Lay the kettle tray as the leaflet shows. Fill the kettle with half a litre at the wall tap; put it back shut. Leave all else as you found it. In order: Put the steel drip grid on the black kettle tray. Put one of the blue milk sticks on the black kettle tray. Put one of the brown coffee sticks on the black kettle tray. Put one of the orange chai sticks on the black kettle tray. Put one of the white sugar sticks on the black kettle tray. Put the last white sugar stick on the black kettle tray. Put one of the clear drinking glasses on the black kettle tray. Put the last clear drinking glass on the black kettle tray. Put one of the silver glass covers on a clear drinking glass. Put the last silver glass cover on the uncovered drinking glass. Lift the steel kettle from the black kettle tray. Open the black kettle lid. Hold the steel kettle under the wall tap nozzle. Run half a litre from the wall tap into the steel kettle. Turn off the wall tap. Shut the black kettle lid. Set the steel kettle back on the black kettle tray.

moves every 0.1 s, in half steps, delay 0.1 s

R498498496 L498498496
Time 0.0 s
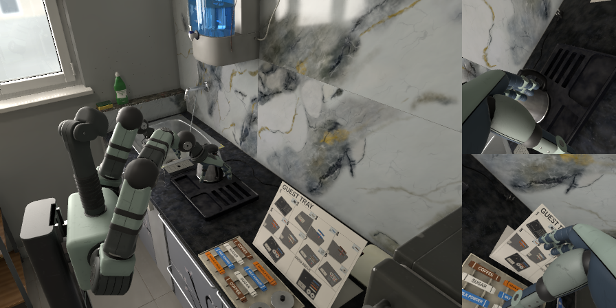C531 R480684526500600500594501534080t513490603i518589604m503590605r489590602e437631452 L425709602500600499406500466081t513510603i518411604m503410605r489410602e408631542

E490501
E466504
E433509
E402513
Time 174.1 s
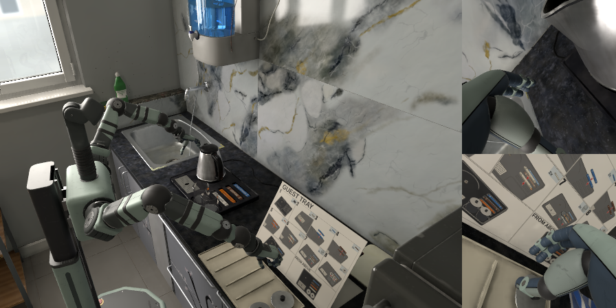C531 R528748483505600503597494522032t513517605i520562606m505562605r492534555e438669476 L440747685500600500420499440081t512519599i517403601m503402600r489401597e359665652

Rt500497500i500504500m500501500
Rt500484501i500519499m500512500r500500507
Rt499468496i499533493m500526497r498512530
Rt498461488i498539487m499540490r497548541
Rt499467484i497528487m498535487r496573525
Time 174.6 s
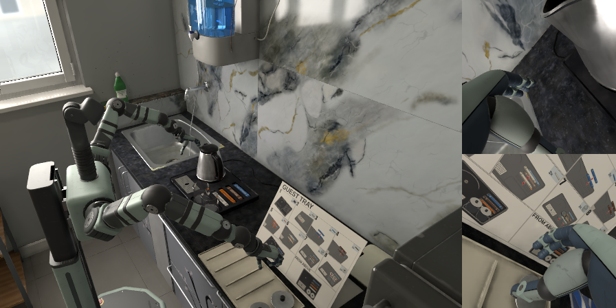C531 R528748482505600503597494522074t512496605i520586603m505579605r491537575e438669476 L440747685500600500420499440081t512519599i517403601m503402600r489401597e359665652

Ri498517490r498560505
Rt502492493i499508494m499511493r502531492
Rt501497496r502514492
Rt501499500i500499501m500500501r501504499
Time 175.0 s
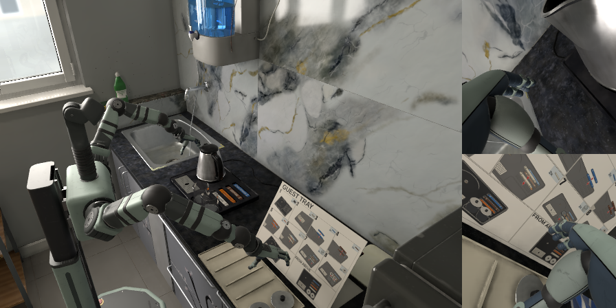C531 R528748482505600503597494522080t512470590i518610590m503609592r489606591e438669476 L440747685500600500420499440081t512519599i517403601m503402600r489401597e359665652

R507504494500504500500t500503503i500494504m500495504r500497504
R522510483499506502500t500507506i500491507m500491507r500491507
R534520466499510504500t500510508i500489508m500490508r500489508
R542526452499514504500t500510507i500489508m500489508r500489507
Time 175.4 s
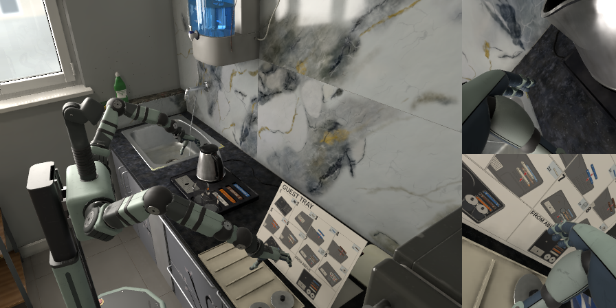C531 R531750480504600502598495519080t513474594i517603595m504603597r489602595e441674476 L439747685500600500420499440081t512519599i517403601m503402600r489401597e359665652

R540528445497516503500i500489507m500489506r500489506
R535528443497516503500t500506503i500489506m500488504r500489504
R526522450497514503500t500505502i500489504m500488502r500489502
R519516462499510502500t500506503i500489502m500489501r500490501
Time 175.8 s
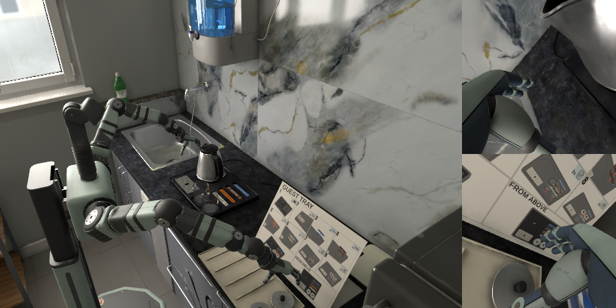C531 R540757467501600500600499506080t512484601i517588604m504587605r489586602e447688475 L440747685500600500420499440081t512519599i517403601m503402600r489401597e359665652

R510508478t500507504i500491501m500490501r500490500
R503502493500502500500t500508503i500491500m500490500r500490500
Rt500510502i500491500m500490500r500489500
Rt500511501i500489500m500489500r500489500
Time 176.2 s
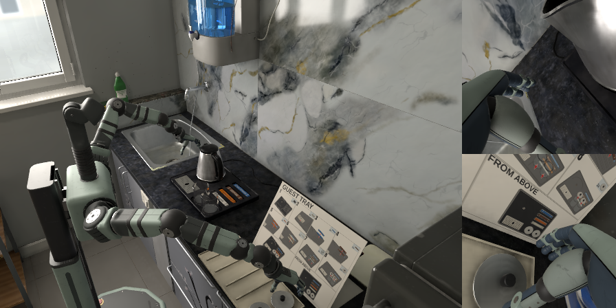C531 R542758464500600500600500504073t512491604i517577605m504576605r490575602e448692475 L440747685500600500420499440081t512519599i517403601m503402600r489401597e359665652

Rt500511500i500494500m500495500r500495500
Rt500510499i500495500m500495500r500496500
Rt500510500i500496500m500497500
Rt500503500i500498500m500499500
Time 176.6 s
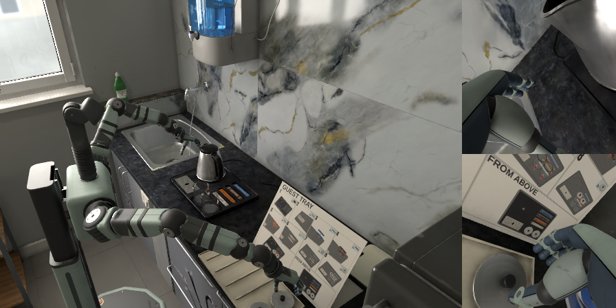C531 R542758464500600500600500504051t513505604i517569605m504568605r490567602e448692475 L440747685500600500420499440081t512519599i517403601m503402600r489401597e359665652

Rt501516499i500489499m500494499
Rt500502500i500499500m500499500
R496498500t500501500i501500500
R487514499t500498500i500504500
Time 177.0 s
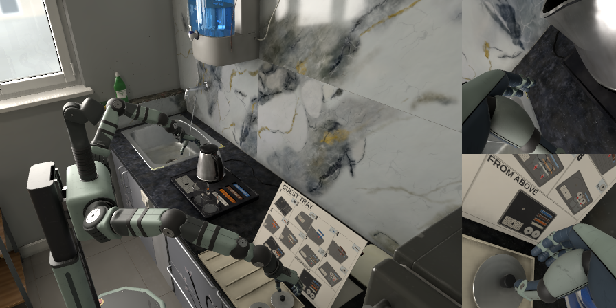C531 R542758464500600500600500504037t513514604i517563605m504564605r490566602e448692475 L440747685500600500420499440081t512519599i517403601m503402600r489401597e359665652

R475532499500498500500i500502500
R475542497t500501500
R485542499
R494530500
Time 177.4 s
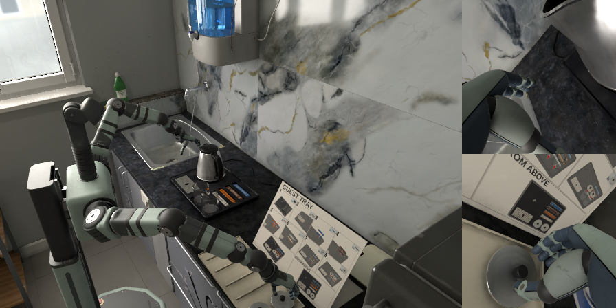C531 R538766464500600500600500505040t513513604i517566605m504566605r490566602e448692473 L439747685500600500420499440081t512519599i517403601m503402600r489401597e359665652

hold
hold
hold
Rt500501500i500499500m500499500r500499500
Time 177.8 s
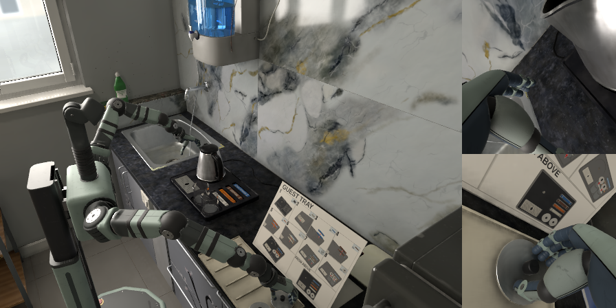C531 R538768464500600500600500505040t513513604i517566605m504566605r490566602e448693473 L440747685500600500420499440081t512519599i517403601m503402600r489401597e359665652

Rt500504500i500496500m500496500r500495500
Rt500508500i500492500m500492500r500492500
Rt500510500i500490500m500490500r500490500
Rt500511500i500489500m500489500r500489500
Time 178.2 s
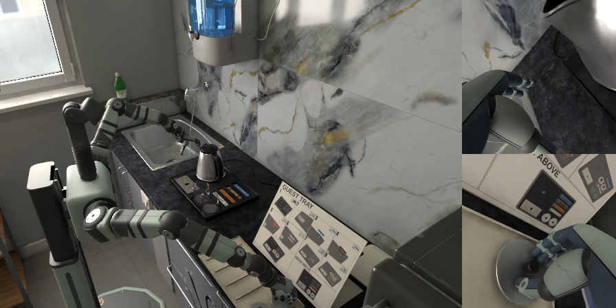C531 R538768464500600500600500505023t513521604i517557605m504557605r490557602e448693473 L440747685500600500420499440081t512519599i517403601m503402600r489401597e359665652

Rt500511500i500489500m500489500r500489500
Rt500504500i500495500m500495500r500494500
Rt500499500i500499500m499500500r500495500
Rt500504498i500498499m500500499r500497500
